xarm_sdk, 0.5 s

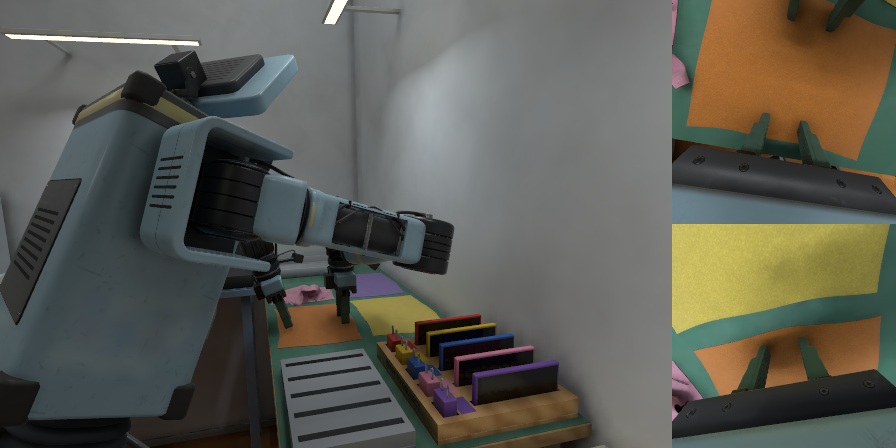R 456 -75 814, 0 1 -100, -55 -84 -1, 41. L 339 10 817, 25 -18 -95, -55 -83 1, 39. Base. Camera -209 -712 1176, 71 69 -13, 70 -72 -3
right.set_servo_cartesian([455.5, -74.8, 813.5, -179.7, 0.1, -33.2])
right.set_gripper_position(314)
left.set_servo_cartesian([338.8, 9.7, 817.1, 179.6, -18.0, -33.4])
left.set_gripper_position(305)
base.move(0.0, 0.0, 0.0)

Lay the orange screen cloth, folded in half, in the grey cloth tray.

right.set_servo_cartesian([455.5, -74.9, 810.5, -179.5, 0.0, -33.2])
right.set_gripper_position(278)
left.set_servo_cartesian([338.9, 9.7, 814.8, 179.6, -18.0, -33.4])
